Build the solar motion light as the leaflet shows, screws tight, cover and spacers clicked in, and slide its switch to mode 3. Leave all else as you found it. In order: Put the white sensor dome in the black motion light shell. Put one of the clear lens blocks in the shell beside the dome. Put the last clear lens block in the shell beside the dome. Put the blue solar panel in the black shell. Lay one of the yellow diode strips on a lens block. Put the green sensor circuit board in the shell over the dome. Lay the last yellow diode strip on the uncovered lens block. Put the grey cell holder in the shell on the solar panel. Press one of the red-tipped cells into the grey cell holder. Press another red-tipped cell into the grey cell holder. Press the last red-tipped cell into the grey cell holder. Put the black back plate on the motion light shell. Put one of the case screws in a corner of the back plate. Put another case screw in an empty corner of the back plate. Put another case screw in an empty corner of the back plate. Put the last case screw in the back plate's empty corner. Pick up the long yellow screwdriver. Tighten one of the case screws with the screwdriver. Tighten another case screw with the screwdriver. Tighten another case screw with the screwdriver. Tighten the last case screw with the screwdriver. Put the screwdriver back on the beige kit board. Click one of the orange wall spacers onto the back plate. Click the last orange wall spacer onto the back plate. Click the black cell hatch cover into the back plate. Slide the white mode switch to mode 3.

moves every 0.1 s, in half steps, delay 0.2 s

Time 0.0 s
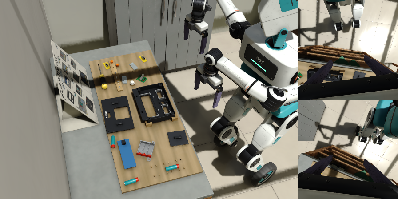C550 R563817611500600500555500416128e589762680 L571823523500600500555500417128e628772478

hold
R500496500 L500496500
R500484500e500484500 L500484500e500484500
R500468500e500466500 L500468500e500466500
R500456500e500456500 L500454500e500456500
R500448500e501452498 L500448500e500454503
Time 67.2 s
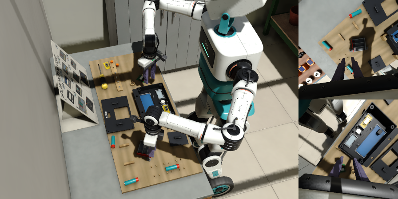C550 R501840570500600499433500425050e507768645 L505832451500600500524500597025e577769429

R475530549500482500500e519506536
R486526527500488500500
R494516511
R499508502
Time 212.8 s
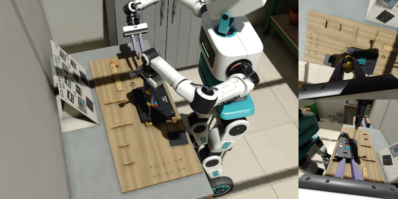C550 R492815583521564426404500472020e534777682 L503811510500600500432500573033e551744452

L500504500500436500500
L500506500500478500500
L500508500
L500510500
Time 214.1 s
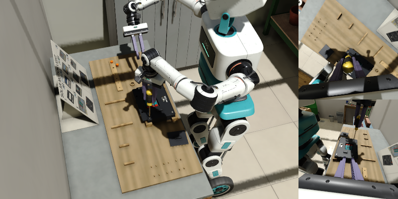C550 R492815583521564426404500472020e534777682 L503812510500600499415500552033e551742453

L498508499501572498500e498516493
L500508500502572501500e499512494
L500508500502572501500
L500508500500570500500
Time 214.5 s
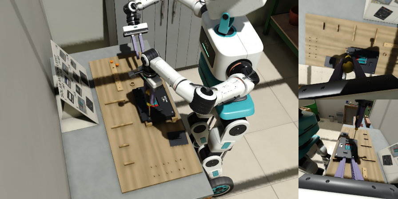C550 R492815583521564426404500472020e534777682 L503812510500600500452500588033e551745452

L500508500500554500500
L500508500500536500500
L500508500500528500500
L500508500500528500500
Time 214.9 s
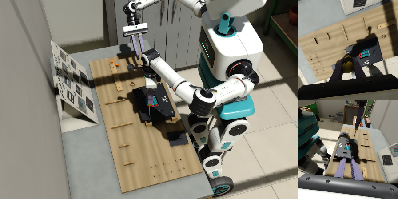C550 R492815583521564426404500472020e534777682 L503812510500600500495500600033e550746452

L500508500501528498500
L500508500501528498500
L500508500500528500500
L500508500500530500500
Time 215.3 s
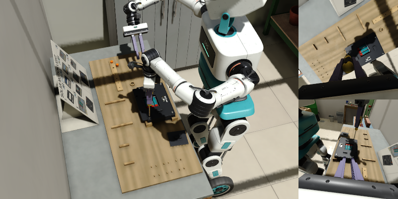C550 R492815583521564426404500472020e534777682 L503812510500600500512500599033e550747452

L500508500500530500500
L500508500502528501500
L501508498503528500500
L500508500501528498500
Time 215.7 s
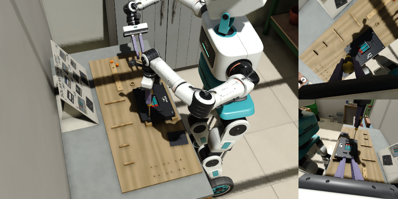C550 R492815583521564426404500472020e534777682 L503812510500600500530501595033e550748451

L500508500500530500500
L500508500500530500500
L500508500500530500500
L500508500500530500500
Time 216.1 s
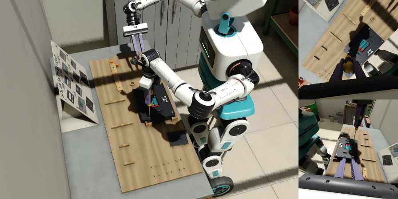C550 R492815583521564426404500472020e534777682 L503812510500600500545500589033e550749451

L500508500500530500500
L500508500500530500500
L500508500500530500500
L500500500500498500500
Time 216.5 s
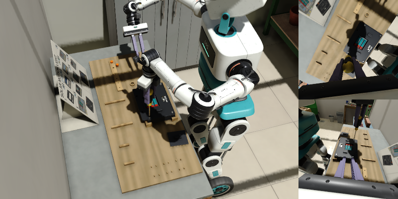C550 R492815583521564426404500472020e534777682 L503812510500600500560500580033e549750451

hold
hold
hold
hold
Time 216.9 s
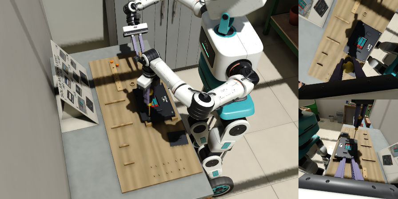C550 R492815583521564426404500472020e534777682 L503812510500600500563500578033e549750451

L498496499500498500500
L500490500
L500482500500496500500
L504478501500488500500
L517482504500462500500
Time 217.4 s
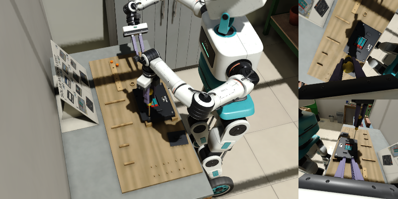C550 R492815583521564426404500472020e534777682 L502811510500600500562500578033e549750451

L532490508500436500500
L544496513501416498500
L550498515501402498500e518474494
L551498514498396499500e519470495
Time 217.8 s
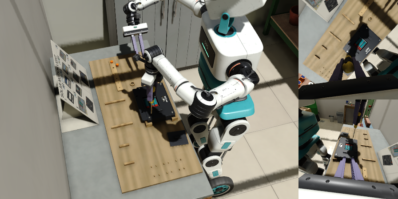C550 R492815583521564426404500472020e534777682 L506808511499600500538500593033e551747450

L551498514498396499500e519472495
L553500515501396498500e521474497
L551498514501396498500e521472497
L551498514500398500500e521470499
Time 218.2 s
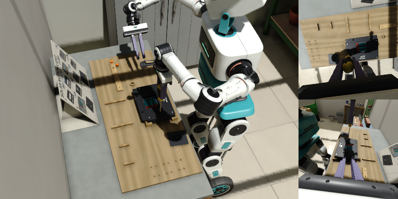C550 R492815583521564426404500472020e534777682 L517807514500600500462500593033e555741449

L548500514500404500500
L535502508501428498500
L519504505501458498500
L509508502500480497500
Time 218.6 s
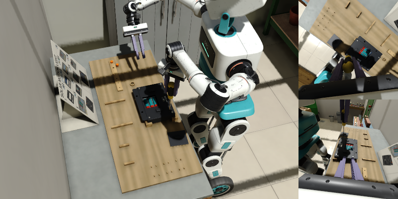C550 R492815583521564426404500472020e534777682 L529807517499600500408499540033e560735449

L502508501498494499500
L500506500
L500504500
hold
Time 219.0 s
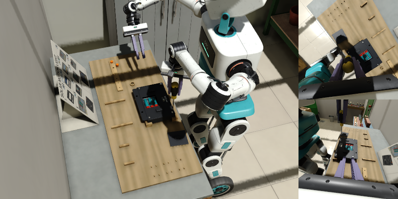C550 R492815583521564426404500472020e534777682 L531809518500600500402500521033e561734449

hold
hold
L499504502
L499508502
L499508502
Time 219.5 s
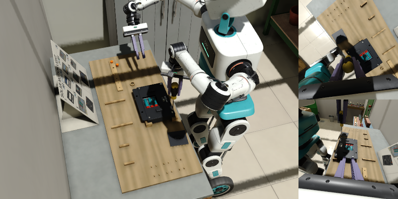C550 R492815583521564426404500472020e534777682 L531809518500600500402500521033e561734449

L500508500
L500510500
L500510500
hold
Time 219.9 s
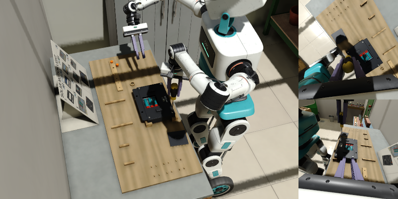C550 R492815583521564426404500472020e534777682 L531811518500600500402500521033e560735449

hold
L500510500502548501500
L500510500502596501500
L500510500500610500500e491524492
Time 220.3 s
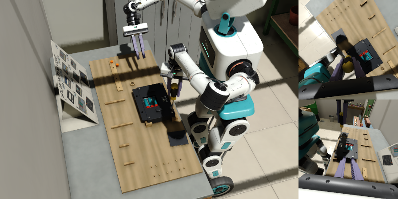C550 R492815583521564426404500472020e534777682 L531811518500600500403500526033e560735449

L498510499500612500500e493524489
L500510497502612501500e493530489
L500510497502612501500e492528494
L498510499500614500500e491524495
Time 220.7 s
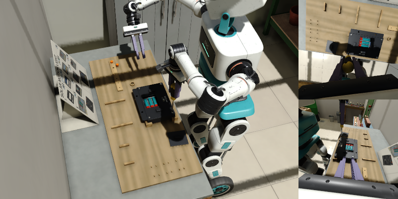C550 R492815583521564426404500472020e534777682 L531811518500600499455501589033e558739448

L498510499500614500500e491526495
L498510499500612500500e491528495
L498510499500612500500e491526495
L498510499500614500500e492526494
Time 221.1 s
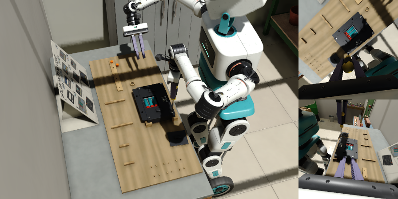C550 R492815583521564426404500472020e534777682 L531811518500600500538500593033e556745447

L498510499502614501500e495522496
L498510499502612501500
L500510500500612500500
L500510500500614500500
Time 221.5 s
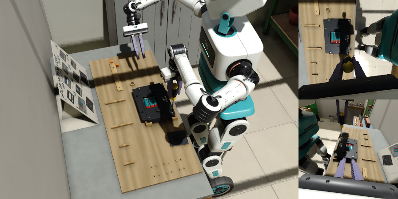C550 R492815583521564426404500472020e534777682 L531811518500600500595500532033e554749446

L498510499500614500500
L498510499500612500500e494522498
L499510502500612500500e494516501
L499510502500614500500
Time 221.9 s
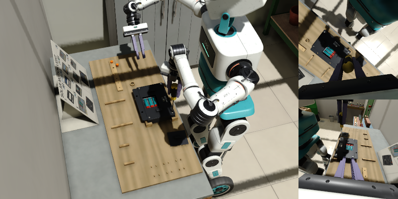C550 R492815583521564426404500472020e534777682 L531811518500600500586500450033e552754446

L500510500500614500500
L500510500502612501500
L500510500502604501500e498522496
L500510500500566500500e498510499
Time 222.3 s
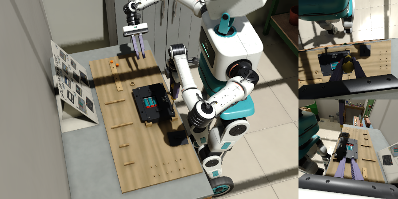C550 R492815583521564426404500472020e534777682 L531811518500600500518500402033e551758447

L500510500500524500500
hold
L498510499
L498508499
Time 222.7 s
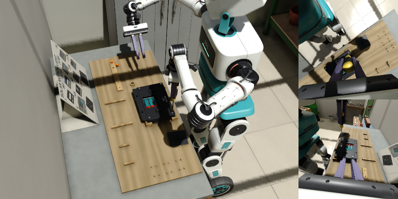C550 R492815583521564426404500472020e534777682 L531811518500600500479500402033e550760447

L500500500
L500492500500492500500
L500492500500452500500
L500496500500410500500
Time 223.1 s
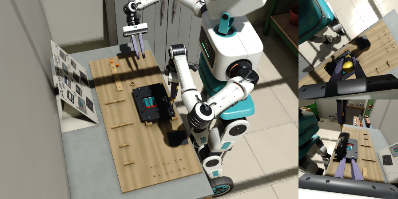C550 R492815583521564426404500472020e534777682 L531811518500600500480500402033e550760447

L500500500500394500500
L498500499500390500500e511478493
L500500500502388501500
L500500500500388500500
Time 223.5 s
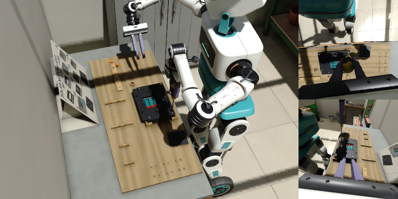C550 R492815583521564426404500472020e534777682 L531810518500600500544500410033e551757447

L500500500500390500500e508476499
L500500500500390500500
L502498501502388501500
L500500500500388500500
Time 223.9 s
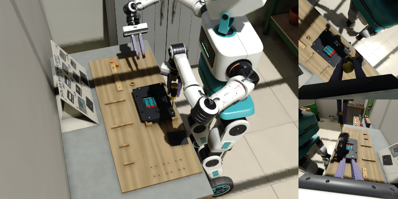C550 R492815583521564426404500472020e534777682 L531810518500600500597500475033e553752447

L500500500500390500500
L500500500500390500500e510476500
L500500500500388500500
L500498500500388500500
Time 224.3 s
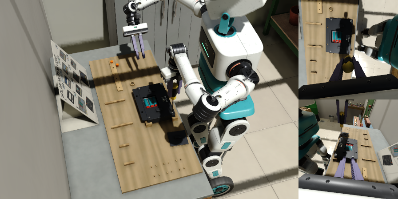C550 R492815583521564426404500472020e534777682 L531810518500600500582500557033e554748447

L500498500500388500500e512474502
L502500501500388500500
L502500501500390500500
L500500500500390500500
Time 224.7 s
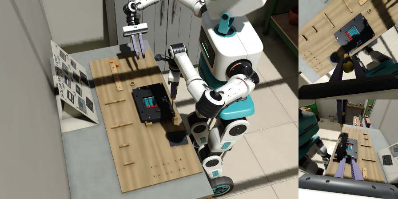C550 R492815583521564426404500472020e534777682 L531810518500600500511500599033e557743447

L500500500500388500500e513472506
L500500500500388500500
L500498500500390500500
L500500500500398500500
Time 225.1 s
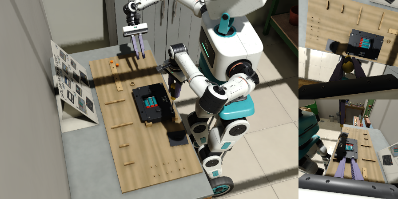C550 R492815583521564426404500472020e534777682 L531811518500600500432500573033e559738448

L500504500500436500500
L500506500498478499500
L500508500
L500510500500500500500
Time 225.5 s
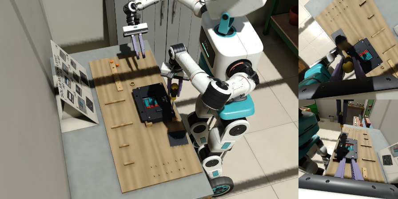C550 R492815583521564426404500472020e534777682 L531811518500600500402500522033e561733449

hold
hold
hold
L500510500500548500500
L500510500500596500500e491522492
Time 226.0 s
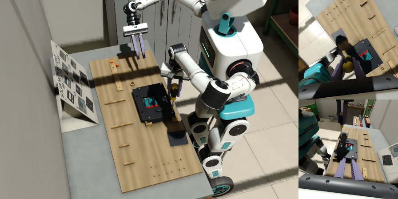C550 R492815583521564426404500472020e534777682 L531811518500600500402500521033e560733450

L500510497500612500500e492524491
L500510497503614500500e492528491
L500510497500614500500
L500510500500612500500
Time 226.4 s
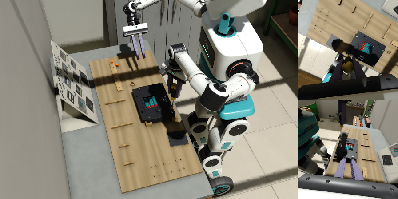C550 R492815583521564426404500472020e534777682 L531811518500600499429501570033e559736449

L498510499500614500500
L498510499500614500500
L498510499503614500500e494524495
L498510499502614501500
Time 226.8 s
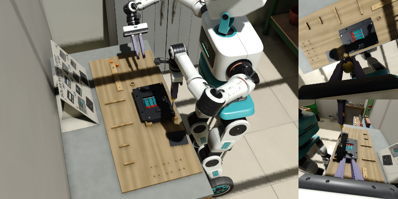C550 R492815583521564426404500472020e534777682 L531811518500600499506501600033e556742448

L498510499502614501500
L498510499500614500500
L498510499500614500500e493524496
L498508499500614500500e495518496
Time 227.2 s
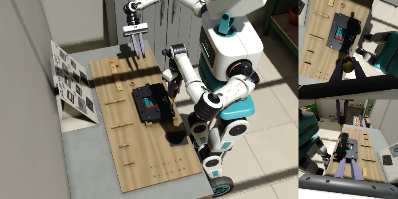C550 R492815583521564426404500472020e534777682 L531811518500600500580500560033e555747447

L500508500500612500500
L500508500500612500500
L498508499500614500500
L498508499500614500500e494524498
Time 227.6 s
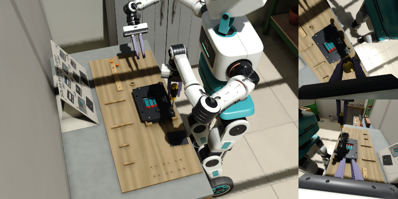C550 R492815583521564426404500472020e534777682 L531812518500600500598500480033e553751447

L500508500500614500500e494518501
L500508500500614500500e496518499
L500508500500614500500
L500508500500606500500
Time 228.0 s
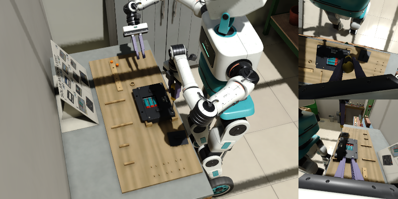C550 R492815583521564426404500472020e534777682 L531812518500600500548500413033e552755447

L500508500500566500500
hold
hold
hold
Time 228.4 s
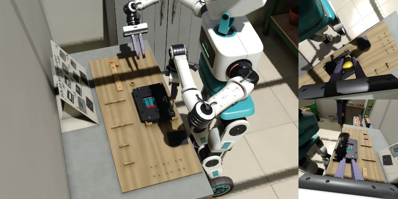C550 R492815583521564426404500472020e534777682 L531812518500600500480500402033e550759447

L498498499
L498492499501494498500
L500490500500454500500
L500496500500410500500e508478496
L500500500500392500500
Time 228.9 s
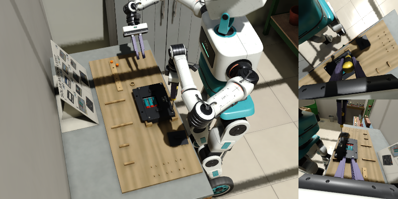C550 R492815583521564426404500472020e534777682 L531811518500600500481500402033e551759447

L500500500500390500500
L500500500500390500500
L500500500502388501500e511480496
L500498500502388501500
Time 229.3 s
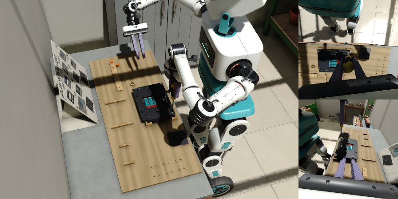C550 R492815583521564426404500472020e534777682 L531811518500600500554500416033e552755447

L500498500500390500500
L500500500500390500500e509476502
L500500500500388500500
L501500498500388500500
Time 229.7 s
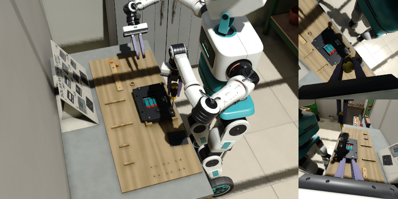C550 R492815583521564426404500472020e534777682 L531810518500600500599500485033e554751446

L500500500500388500500e510476500
L500500500500388500500
L500498500500390500500
L502498501500390500500
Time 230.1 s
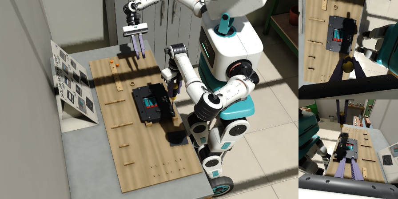C550 R492815583521564426404500472020e534777682 L531811518500600500576500565033e556745447

L502500501500388500500e512472505
L500500500500388500500
L500500500500388500500
L500500500500388500500
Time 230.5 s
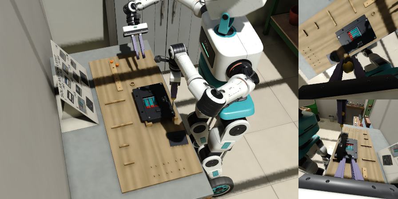C550 R492815583521564426404500472020e534777682 L531811518500600500500500600033e558740448

L500498500500390500500e512470510
L500498500500390500500
L499500502500396500500
L500504500500436500500
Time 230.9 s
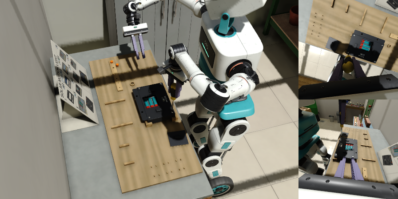C550 R492815583521564426404500472020e534777682 L531811518500600500425500566033e560735449

L500506500500478500500
L500510500
L500510500
L500508500
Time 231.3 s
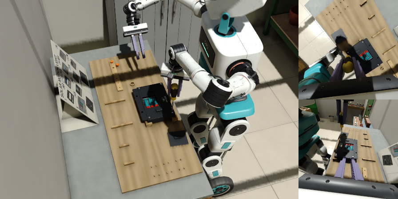C550 R492815583521564426404500472020e534777682 L531811518500600500402500521033e562731450

hold
hold
L500508500500548500500
L500508500500596500500
L500508500500612500500e489526491
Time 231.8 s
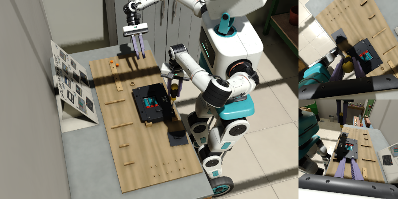C550 R492815583521564426404500472020e534777682 L531812518500600500402500521033e561732450

L498508499500612500500e491524492
L498508499500614500500e490528490
L500508497500614500500e490530490
L500508497502614501500e492528491
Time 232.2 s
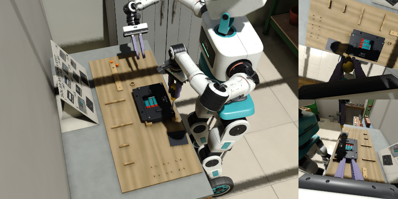C550 R492815583521564426404500472020e534777682 L531812518500600499445501584033e559736449

L498508499500614500500e491526492
L498508499500614500500e489528494
L498508499500612500500e492528491
L498508499500612500500e492526494
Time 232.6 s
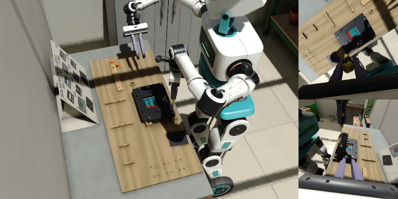C550 R492815583521564426404500472020e534777682 L531812518500600500528500596033e557742448

L498508499500614500500e492526494
L498508499500614500500e494522495
L498508499500614500500
L498508499500614500500
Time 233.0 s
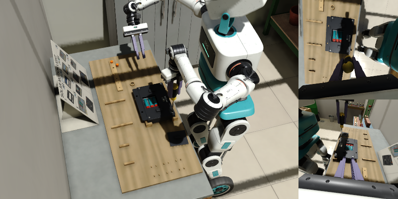C550 R492815583521564426404500472020e534777682 L531812518500600499591500542033e555747447

L498508499500614500500
L498508499500614500500e494522498
L500508500500614500500e494520498
L500508500500612500500e494522498
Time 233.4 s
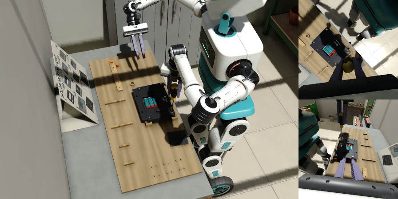C550 R492815583521564426404500472020e534777682 L531812518500600500591500459033e553752447

L500508500500614500500e494522498
L499508502500614500500e493524499
L500508500500606500500e494522501
L500508500501566498500e498514499
